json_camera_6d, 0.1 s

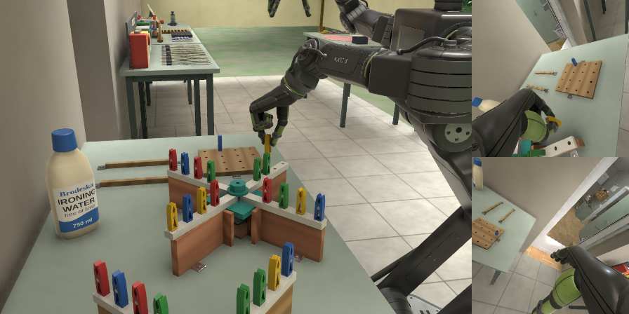R 176 -467 1367, 0 93 37, -100 0 2, 96, tips 15 -12 123, 21 106 124, 4 106 125, -13 107 122, -28 104 102. L 76 -40 967, -1 92 38, 87 20 -45, 0, tips 15 -37 124, 16 -57 125, 7 -45 63, -10 -41 57, -22 -41 51. Base. Camera 464, 0 -93 -38
{"right": {"position": [0.176, -0.467, 1.367], "rotation": [-0.015, 0.373, -0.928, -1.000, -0.002, 0.015], "gripper": 0.096, "thumb": [0.015, -0.012, 0.123], "index": [0.021, 0.106, 0.124], "middle": [0.004, 0.106, 0.125], "ring": [-0.013, 0.107, 0.122], "little": [-0.028, 0.104, 0.102]}, "left": {"position": [0.076, -0.040, 0.967], "rotation": [0.488, -0.327, 0.809, 0.873, 0.196, -0.447], "gripper": 0.000, "thumb": [0.015, -0.037, 0.124], "index": [0.016, -0.057, 0.125], "middle": [0.007, -0.045, 0.063], "ring": [-0.010, -0.041, 0.057], "little": [-0.022, -0.041, 0.051]}, "base": [0.000, 0.000, 0.000]}

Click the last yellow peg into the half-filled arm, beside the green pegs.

{"right": {"position": [0.176, -0.467, 1.366], "rotation": [-0.015, 0.374, -0.927, -1.000, -0.001, 0.015], "gripper": 0.096, "thumb": [0.015, -0.012, 0.123], "index": [0.021, 0.106, 0.124], "middle": [0.004, 0.106, 0.125], "ring": [-0.013, 0.107, 0.122], "little": [-0.028, 0.104, 0.102]}, "left": {"position": [0.087, -0.029, 0.932], "rotation": [0.555, -0.312, 0.771, 0.832, 0.221, -0.509], "gripper": 0.000, "thumb": [0.017, -0.054, 0.118], "index": [0.019, -0.041, 0.119], "middle": [0.007, -0.045, 0.063], "ring": [-0.010, -0.042, 0.056], "little": [-0.021, -0.041, 0.051]}, "base": [0.000, 0.000, 0.000]}
